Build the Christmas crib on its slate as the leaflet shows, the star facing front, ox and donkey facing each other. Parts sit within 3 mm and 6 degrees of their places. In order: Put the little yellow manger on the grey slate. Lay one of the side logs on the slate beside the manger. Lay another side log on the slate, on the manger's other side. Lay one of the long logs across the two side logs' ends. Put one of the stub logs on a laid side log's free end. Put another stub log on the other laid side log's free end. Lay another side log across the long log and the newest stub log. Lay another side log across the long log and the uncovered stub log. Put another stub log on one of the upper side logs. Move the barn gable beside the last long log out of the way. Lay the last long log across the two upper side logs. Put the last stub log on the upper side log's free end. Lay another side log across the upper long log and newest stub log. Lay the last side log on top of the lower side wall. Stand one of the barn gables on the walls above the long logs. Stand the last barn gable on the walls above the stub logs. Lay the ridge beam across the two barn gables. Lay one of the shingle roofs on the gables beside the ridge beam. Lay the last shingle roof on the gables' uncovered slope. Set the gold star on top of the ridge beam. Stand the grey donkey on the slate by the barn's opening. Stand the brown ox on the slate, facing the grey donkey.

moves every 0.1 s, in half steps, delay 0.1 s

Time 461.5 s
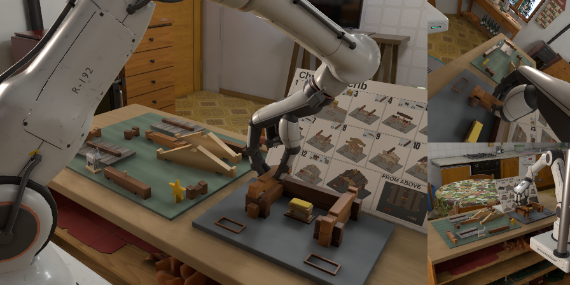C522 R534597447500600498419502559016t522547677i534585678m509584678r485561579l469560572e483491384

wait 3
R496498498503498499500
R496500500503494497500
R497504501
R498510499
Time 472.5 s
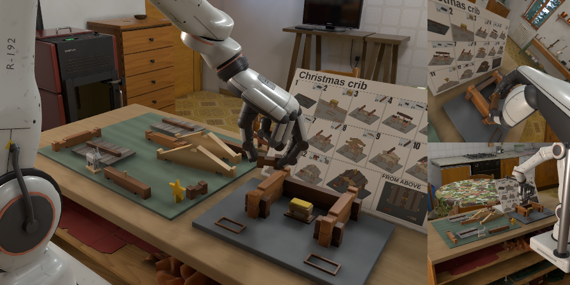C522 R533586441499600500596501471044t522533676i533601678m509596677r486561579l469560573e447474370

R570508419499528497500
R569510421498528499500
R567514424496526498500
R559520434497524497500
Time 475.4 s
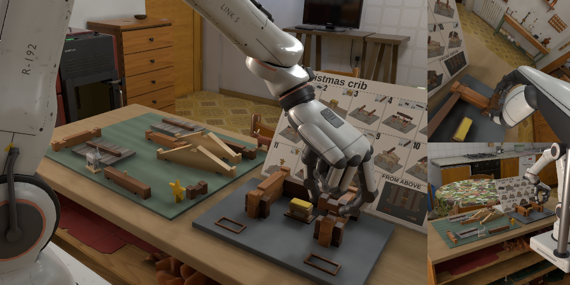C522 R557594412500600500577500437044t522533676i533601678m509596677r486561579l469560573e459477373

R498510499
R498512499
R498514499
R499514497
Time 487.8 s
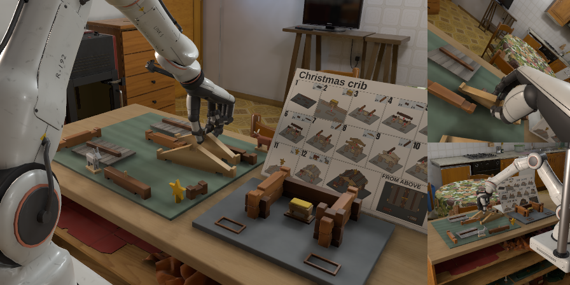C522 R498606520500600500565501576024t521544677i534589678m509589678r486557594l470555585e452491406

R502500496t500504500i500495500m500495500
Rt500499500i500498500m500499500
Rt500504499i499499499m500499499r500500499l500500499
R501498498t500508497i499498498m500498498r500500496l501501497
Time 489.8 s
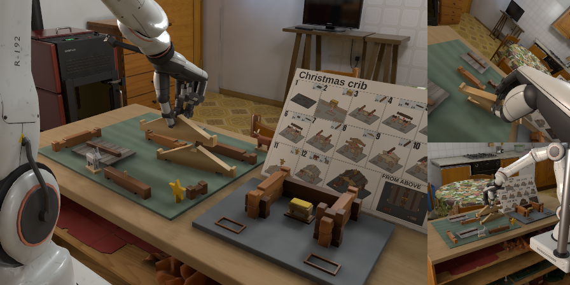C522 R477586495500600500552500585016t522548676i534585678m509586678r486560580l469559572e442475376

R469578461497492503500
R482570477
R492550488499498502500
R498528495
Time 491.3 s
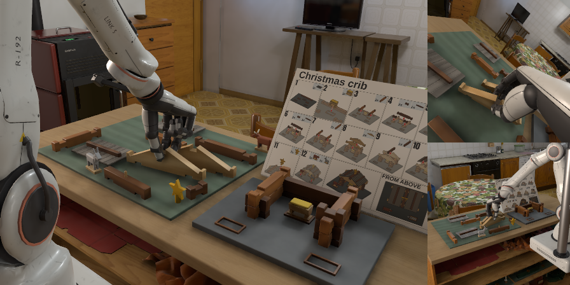C522 R471605488499600502548499588016t522548676i534585678m509585678r486560580l469559572e441475377

R501510498t500502500i500499500m500499500
R501504498t500499500i500501500m500501500r500499500
Ri500502500m500501500r500499500
Rt500499500i500502500m500502500
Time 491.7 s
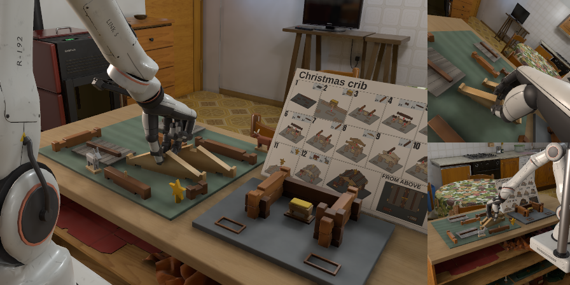C522 R471606488499600502548499588018t521547677i534586678m509587678r486560580l469559572e442475378

Rt500498500i500503500m500503500
Rt500494500i500506500m500506500r500500502l500499502
Rt500494500i500506500r500497504
Rr500498508l501497507
Rt500498500m500501500r500499506l501498504
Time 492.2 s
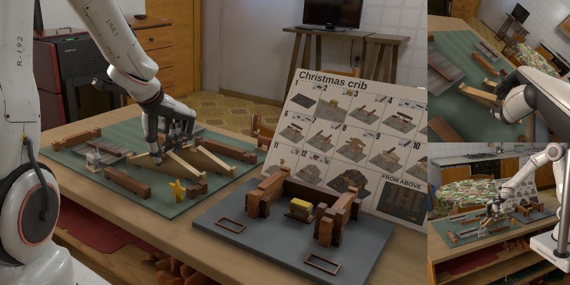C522 R471606488499600502548499588030t521541677i534592678m509592678r486558582l469558574e442475378

R501496498r500500504l502497505
R501484498r500500503l501498504
R501472498r500500503
R501460498r500500503l500500502
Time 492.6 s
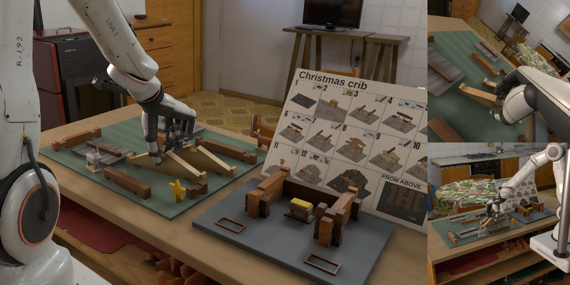C522 R471605488499600502548499588033t521540677i534594678m509593678r486557589l470555581e442475378

R504454502t500501500i500499500r500500504l500501503
R527454518500504500500t501504499i499497499m500498499r500500502l500501502
R555460539498506499500t500502500i500498500m500498500r500500501l500501502
R574474556497508501500t500503500i500498500m500499500l500501500
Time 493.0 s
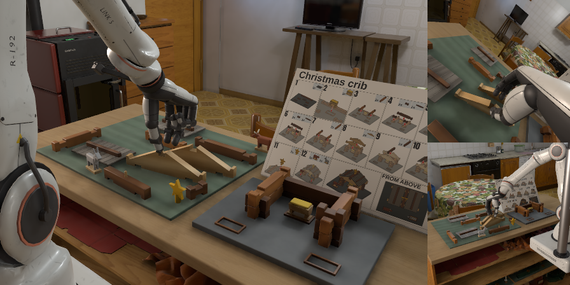C522 R473596489499600503549498587031t521541676i534593678m509593678r486557593l470555584e441474374

R582490563498510499500t500506499i500497500m500498500r500501497l501501497
R585502565499510497500t500499500i500501500m500500501r499500500l501500500
R584510562501510498500i500501500m500501500
R585520560501510498500m500501500r500500502
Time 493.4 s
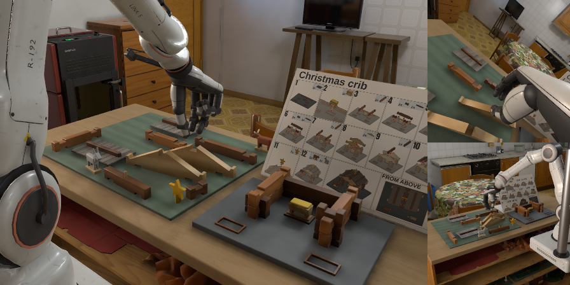C522 R490594502498600500555501584024t521545676i534590678m509591678r486557592l470556583e447479387

R580530558502510496500
R566540550502510496500
R550546535
R530536517503504497500
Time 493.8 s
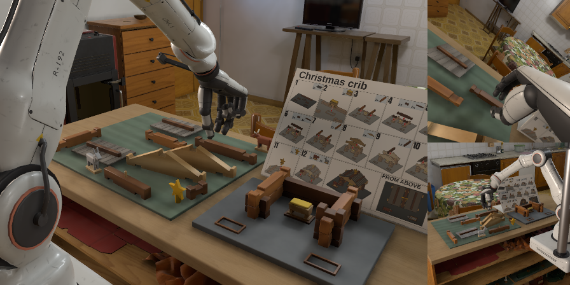C522 R506600515498600498560502580029t521542676i534591678m509592678r486557594l470556584e456488401

R513522506
R502508501
hold
hold
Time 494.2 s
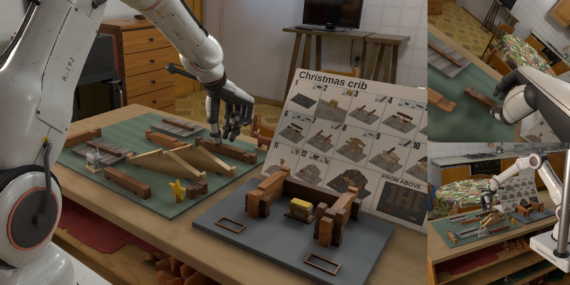C522 R510606518499600499562501579029t521542676i534591678m509592678r486557594l470556584e458492406

hold
hold
hold
hold
R500508496
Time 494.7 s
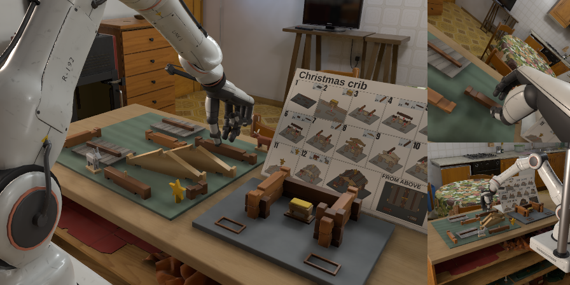C522 R510607518499600500562501579029t521542676i534591678m509592678r486557594l470556584e458492406

R500518496
R499524497
R499520497t500503500i500497500m500497500
R499514497t500505500i500495500m500495500
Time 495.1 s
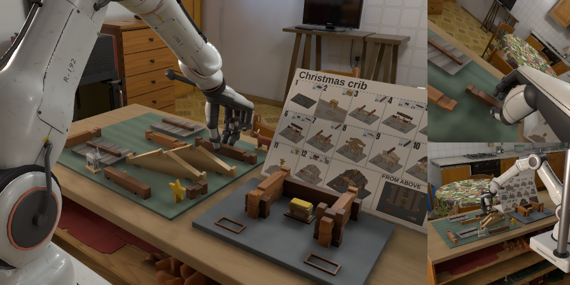C522 R510611518499600500562501579029t521542676i534591678m509592678r486557594l470556584e459493407

R501506498501500498500i500495500m500495500
R501502498t500504500i500495500m500495500
Rt500504500i500495500m500495500
Rt500499500i500499500m500495500
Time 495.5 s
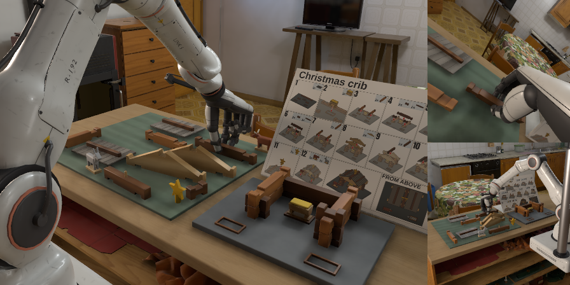C522 R510612518500600500562500579018t521546677i534585678m509585678r486557594l470556584e459494408

Rt500503499i500498499m500499499
R499498497t501507498i499497499m500498498r500500497l500500497
R500486496t501511497i499496499m500497498r500500496l501500496
R501470494r500500496
R503448482500500500500i499494498m499495498r500500496l501501496
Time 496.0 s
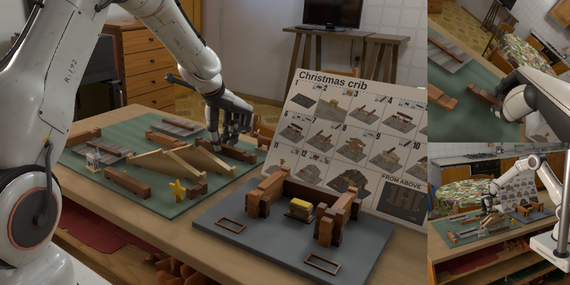C522 R510612518500600500562500579016t522547676i534585678m509585678r486557591l470556582e459493407

R509434465r500500496
R516430442r500501496l500501497
R522436423r500501496l500501497
R530446410499498502500
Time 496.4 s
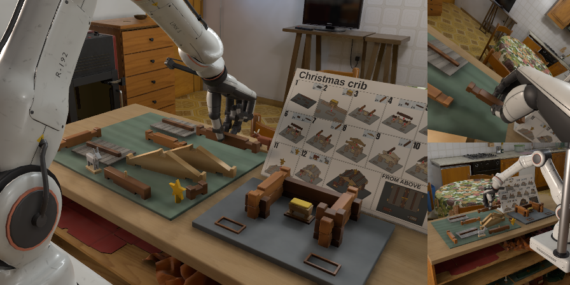C522 R512599511500600500562500579016t521547676i534584678m509584678r486557586l470557578e456487399

R536456407r499501496l500501497
R542466407
R546472407
R550478408497498501500r500502498l500501498
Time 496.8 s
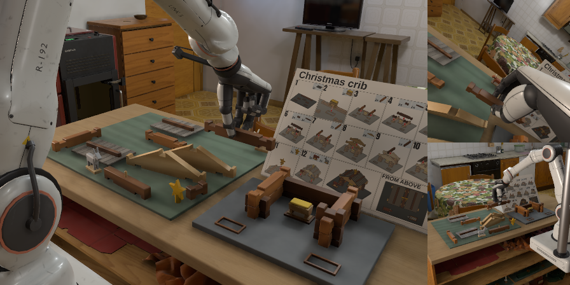C522 R519590492500600501561499579016t521547676i534584678m509584678r486558581l469558574e454479383

R556482409
R561488413
R567492414497500501500r499502499
R570496419
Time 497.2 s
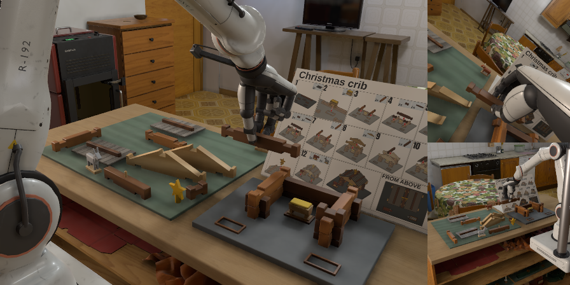C522 R530586473499600501560500580016t521547676i534584678m509584678r486560580l469559572e453476374

R572500424497498501500
R577506426
R577514433
R567524444
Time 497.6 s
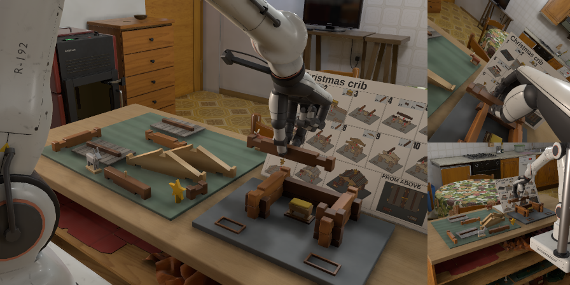C522 R546587456498600500559501580016t521547676i534584678m509584678r485561579l469559572e457476371

R551530461498500499500
R528528480
R510520491
R499508497
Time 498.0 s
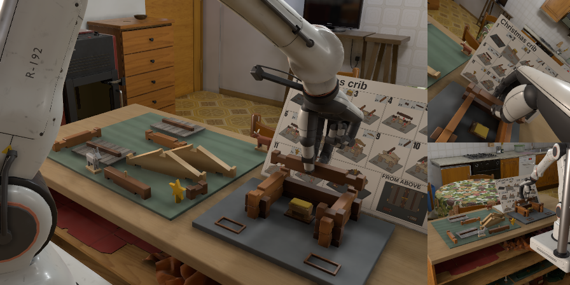C522 R557593448497600499559502581016t521547676i534584678m509584678r485561579l469559572e465479372

hold
hold
hold
hold
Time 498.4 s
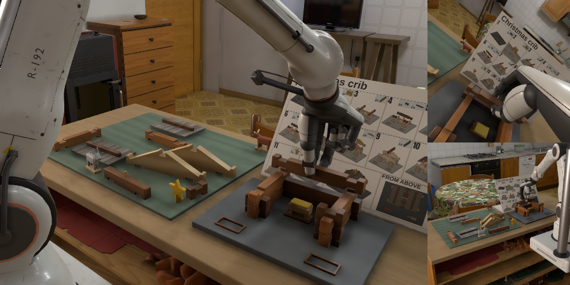C522 R557594447498600499559502581016t521547676i534584678m509584678r485561579l469559572e465479372

hold
R498498499
R497498501
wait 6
R499504497
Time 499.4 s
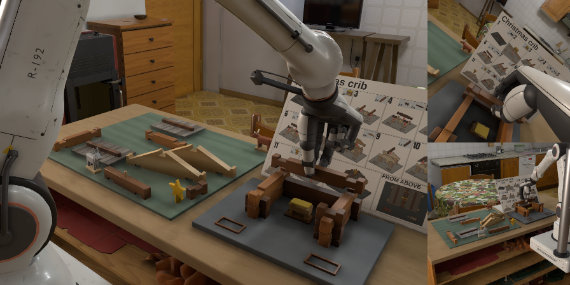C522 R557594448498600499559502581016t521547676i534584678m509584678r485561579l469559572e465479372

R499512497503500499500
R499516497
R496514498
R498512499
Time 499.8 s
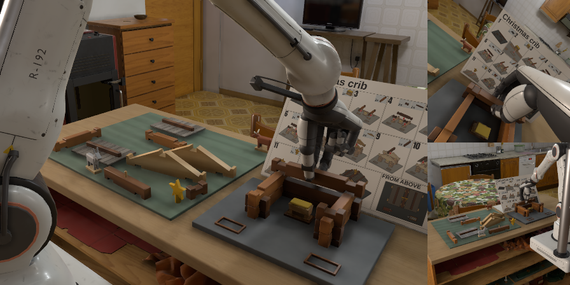C522 R557597448499600500559501581016t521547676i534584678m509584678r485561579l469559572e466479372

R498512499t500507498i499496499m500497499
R499508497t500502500i500499500m500499500
R499504497t500499500i500501500m500501500
Rt500499500i500501500
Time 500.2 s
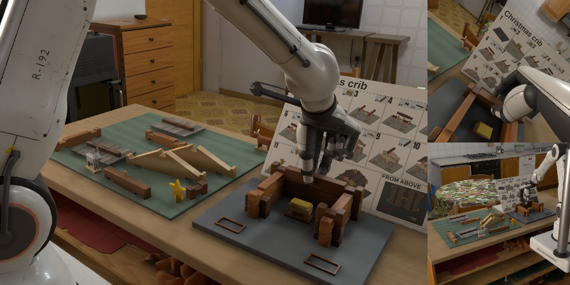C522 R557599448499600500559501581017t521546677i534585678m509585678r485561579l469559572e467480373

R498500499t500498500i500502500m500502500
Rt500498500i500503500m500503500
Rt500495500i500507500m500506500r500499502l500499502
Ri500507500m500506500
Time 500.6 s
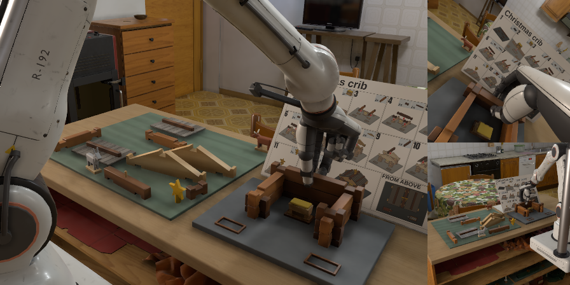C522 R557599448499600500559501581023t521544677i534588678m509588678r485561579l469559572e467480373

Rm500505500r500497508l501497507
Rt500498500r500498505l501499504
R499496497r501496506l501498507
R499484497r500498505l501499506
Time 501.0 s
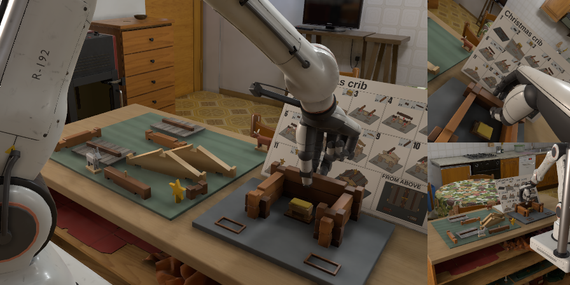C522 R557599448499600500559501581033t521540676i534594678m509594678r486558586l469557578e467480373

R498472499t501502500i500498500m500498500r500500507l501499506
R493460501500504500500t501504499i500497499r500502504l501500502
R484456502500510500500t500502500i500498500r500501502l501500501
R473462502498520499500t500502500i500498500
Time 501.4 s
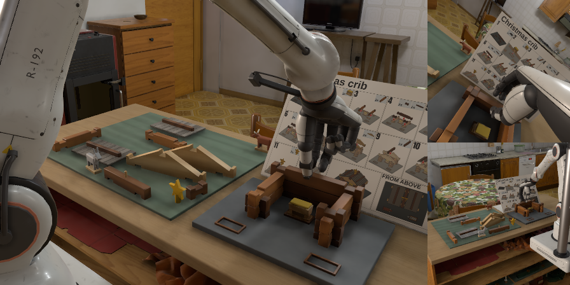C522 R556593448499600500561501579029t521542676i534591678m509592678r486557593l470555584e465479372

R464474502498526499500t500499500i500501500
R461484505500528500500t500499500i500501500
R463490506500528500500i500501500
R465494505498526499500
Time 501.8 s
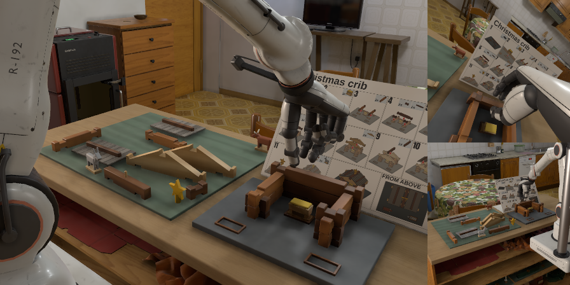C522 R549588449499600500575500566029t521542676i534592678m509592678r486557593l470555585e456475369

R463494504497526501500
R463496504499526502500
R463498506500528500500
R458500506498532499500
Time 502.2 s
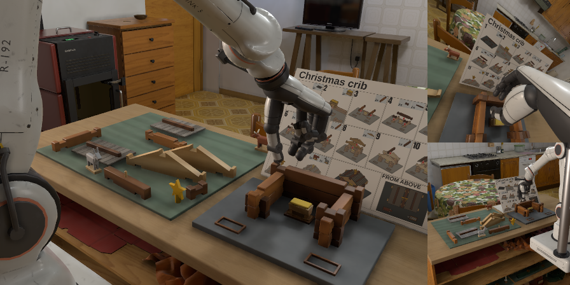C522 R542587450499600501587501549029t521541676i534592678m509592678r486557593l470555585e450474367

R454500506497534501500
R454500506497536501500
R454504506498536499500
R454504506500536500500
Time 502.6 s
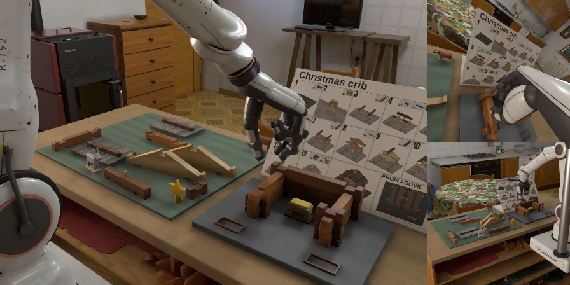C522 R532587452500600500597500525029t521541676i534592678m509592678r486557593l470555585e446473366

R452506506499536502500
R454506506497536501500
R454508506497536501500
R452510506498536504500
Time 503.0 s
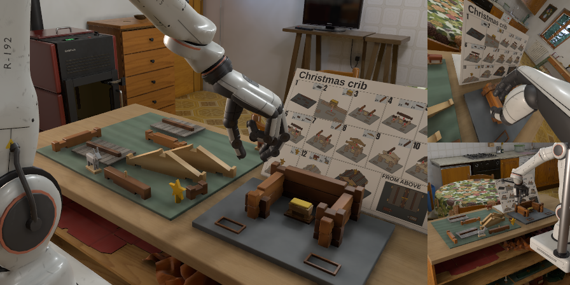C522 R523588453501600500600499498029t521541676i534592678m509592678r486557593l470555585e445474369

R453512504498536504500
R455514504498536504500
R454516506498534504500
R452516506499536502500
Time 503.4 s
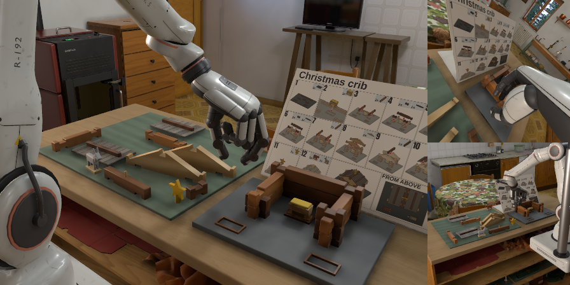C522 R513590455501600501596499471029t521541676i534592678m509592678r486557593l470555585e445475375

R453518504497536501500
R455520504498536504500
R455524504498534504500
R453528504498536504500
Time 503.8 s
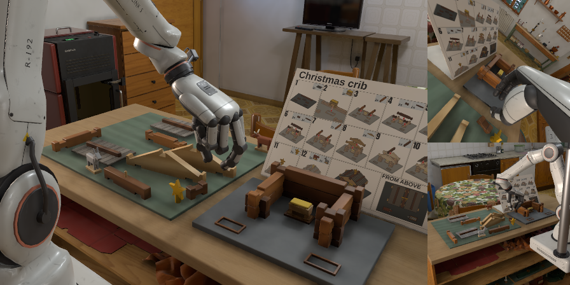C522 R503594456502600500584499446029t521541676i534592678m509592678r486557593l470555585e445477383

R455534504498534504500
R459544504498532504500
R466546503500526504500
R480536500501514503500
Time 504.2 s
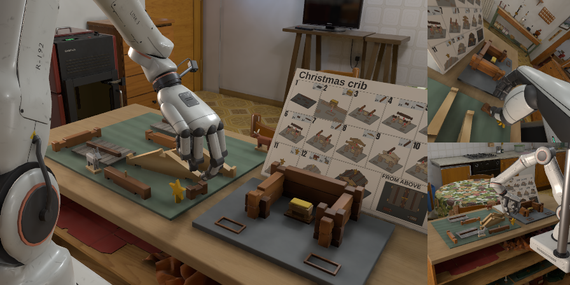C522 R494602458502600499568498427029t521541676i534592678m509592678r486557593l470555585e446482393

R493520497
R499508497
hold
hold
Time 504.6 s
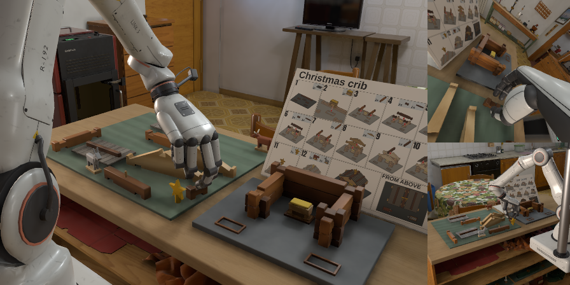C522 R493606458501600499566499425029t521541676i534592678m509592678r486557593l470555585e446484397

hold
hold
hold
R502500496
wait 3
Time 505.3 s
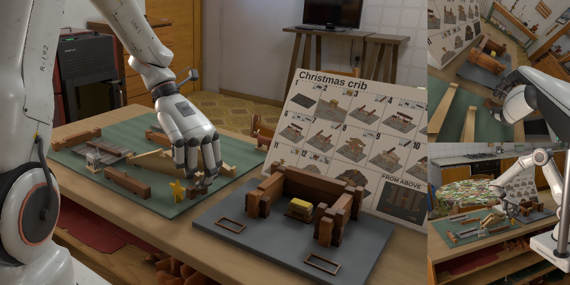C522 R493606458501600499566499425029t521541676i534592678m509592678r486557593l470555585e446484397

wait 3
R501504498500502500500
R501512498
R501516498
R499516497
R499516497
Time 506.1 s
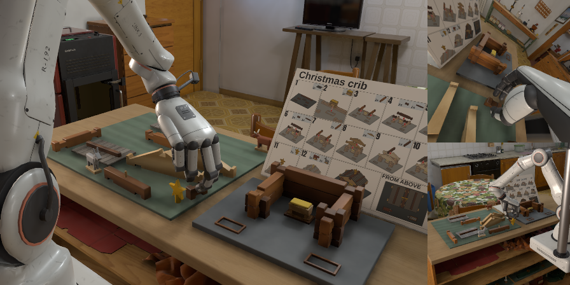C522 R493608458501600499565499424029t521541676i534592678m509592678r486557593l470555585e447485399

R501514498t500502500i500497500m500497500
R501510498t500504500i500495500m500495500
R501508498i500495500m500495500
Rt500503500i500495500m500495500
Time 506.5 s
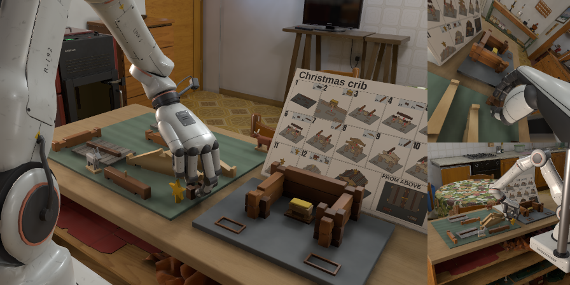C522 R493612458501600499565499424024t521543676i534589678m509589678r486557593l470555585e447486400

Rt500503500i500495500m500495500
Rt500503500i500495500m500495500
Rt500501500i500499500m500499500
R499496497t500505499i499499499m500499499r500500498l500500498
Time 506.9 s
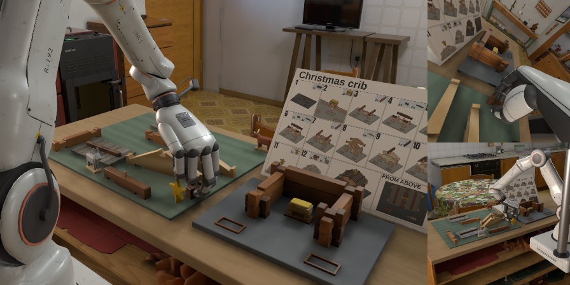C522 R493612458501600499565499424017t521545677i534584679m509584678r486557593l470555585e447486401

R501486498t501509497i499497498m500497497r500500496l500500496
R502476501t501510497i499496498r500500496l501500496
R512480514502498501500i499494498m500495498r500500496l501501496
R519490528504496502500r500500496l501501496
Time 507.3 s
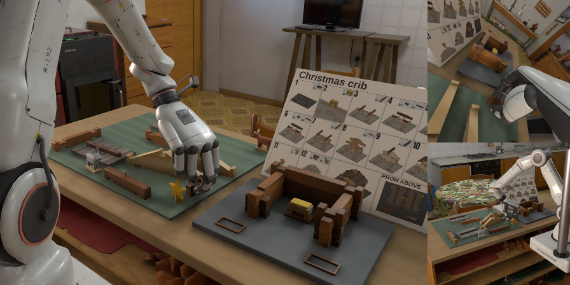C522 R493610458501600499565499424016t522547676i533584678m509584677r486557590l470556581e447485399

R515504522r500501496
R506512507i500495499r500501496l500501497
Rt501509498r500501496l500501497
hold
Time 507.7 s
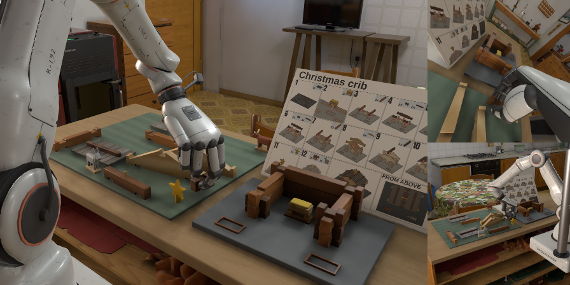C522 R496610463500600500566500425016t522547676i534584678m509584678r486557585l470557577e448487402

R499498497r499501497l500501497
hold
Rr499502498l500501498
hold
